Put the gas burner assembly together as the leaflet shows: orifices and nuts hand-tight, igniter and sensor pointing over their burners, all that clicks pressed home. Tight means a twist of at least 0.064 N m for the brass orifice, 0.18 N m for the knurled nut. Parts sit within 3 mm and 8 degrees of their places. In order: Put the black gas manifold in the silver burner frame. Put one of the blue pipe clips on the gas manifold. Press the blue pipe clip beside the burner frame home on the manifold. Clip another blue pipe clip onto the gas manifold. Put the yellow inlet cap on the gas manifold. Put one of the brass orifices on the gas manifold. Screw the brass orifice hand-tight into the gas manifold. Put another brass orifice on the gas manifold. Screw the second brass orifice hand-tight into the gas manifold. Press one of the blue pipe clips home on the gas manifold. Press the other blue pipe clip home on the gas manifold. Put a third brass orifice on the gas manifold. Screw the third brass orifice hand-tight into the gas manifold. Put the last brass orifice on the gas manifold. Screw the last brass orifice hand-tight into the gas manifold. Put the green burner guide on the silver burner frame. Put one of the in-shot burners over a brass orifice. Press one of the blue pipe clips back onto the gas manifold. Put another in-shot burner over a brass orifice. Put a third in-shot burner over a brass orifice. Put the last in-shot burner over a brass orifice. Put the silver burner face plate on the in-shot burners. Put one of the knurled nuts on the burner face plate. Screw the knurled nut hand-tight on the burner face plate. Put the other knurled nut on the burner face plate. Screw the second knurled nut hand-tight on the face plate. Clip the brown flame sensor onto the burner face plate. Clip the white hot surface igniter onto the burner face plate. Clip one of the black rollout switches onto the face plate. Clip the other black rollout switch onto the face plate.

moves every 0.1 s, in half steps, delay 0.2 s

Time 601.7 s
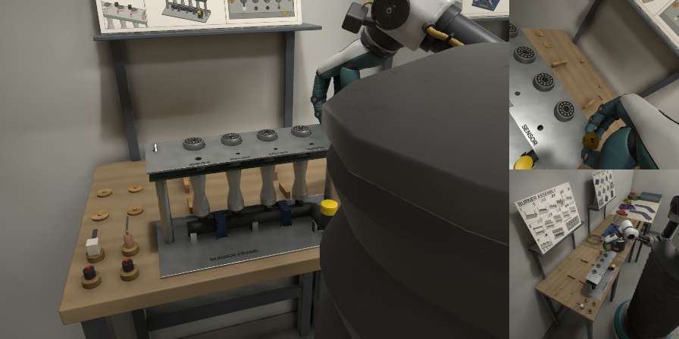C526 R533548396499600500442500581018t514530624i524563625m506564625r490540558l479539553e598534325

R500498500500418500500i500501500
R499498499500410500500
R497498497497406500500i500501500m500501500r500500501l501500501
R497498497497402500500i500501500
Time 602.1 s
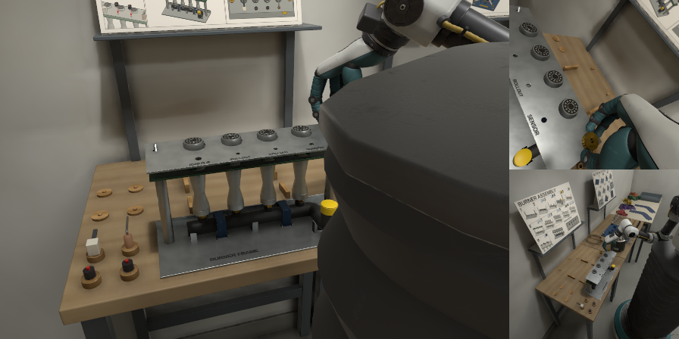C526 R533548396500600501422500562024t515527624i524566625m506566625r490540560l478539554e611528336

R496498499497398500500l500500501
R496498499499392501500
R494496500499386501500i500499500m500501500
R497496500499382501500
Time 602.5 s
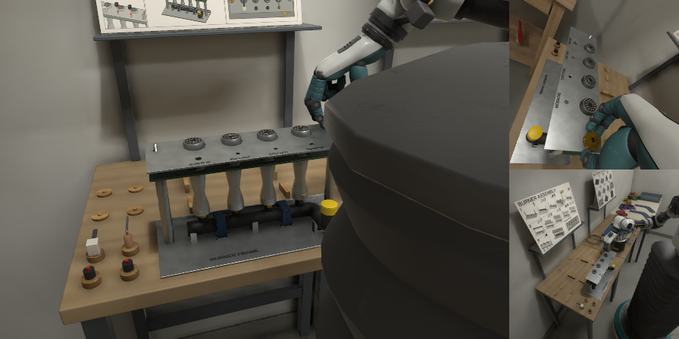C526 R534548396501600500400501503025t515527624i524567625m506567625r490540561l479539555e625510358

R496496499499380501500t500499500i500501500r500500502l501500501
R496496499499388501500t500504501i500497501m501495500r500500505l501500504
R494496497500428500500
R497496497499480499500t500501500i500496500m500495500l500500503
